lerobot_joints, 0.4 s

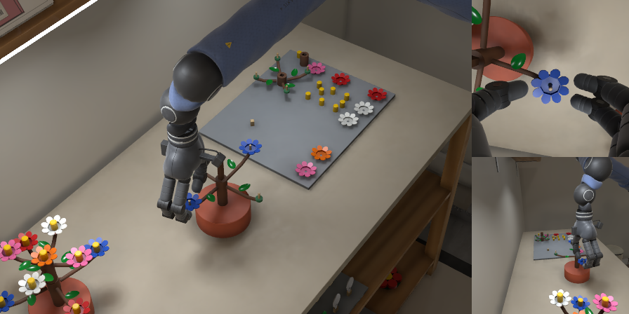R joints 114 0 -116 77 -68 30 80, 833 170 149, -1 4 -100, 3 100 4, 56, tips 0 -40 166, 15 39 167, -15 39 167. Torso joints 551. Base. Camera 306 1153 1390, 27 -65 -71, -93 -36 -3
{"j1.pos": 113.7, "j2.pos": -0.3, "j3.pos": -115.9, "j4.pos": 76.6, "j5.pos": -67.7, "j6.pos": 29.5, "j7.pos": 79.7, "grip.pos": 37, "thumb_x.pos": 0.0, "thumb_y.pos": -40.2, "thumb_z.pos": 165.5, "index_x.pos": 15.2, "index_y.pos": 38.9, "index_z.pos": 167.0, "middle_x.pos": -15.2, "middle_y.pos": 38.5, "middle_z.pos": 166.9, "t1.pos": 550.9, "forward.pos": 0.0, "left.pos": 0.0, "turn_left.pos": 0.0}

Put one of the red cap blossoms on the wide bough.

{"j1.pos": 117.6, "j2.pos": 1.8, "j3.pos": -114.0, "j4.pos": 79.6, "j5.pos": -70.3, "j6.pos": 31.6, "j7.pos": 79.3, "grip.pos": 34, "thumb_x.pos": 0.0, "thumb_y.pos": -37.7, "thumb_z.pos": 164.0, "index_x.pos": 15.2, "index_y.pos": 36.3, "index_z.pos": 166.7, "middle_x.pos": -15.2, "middle_y.pos": 36.0, "middle_z.pos": 166.6, "t1.pos": 550.6, "forward.pos": 0.0, "left.pos": 0.0, "turn_left.pos": 0.0}
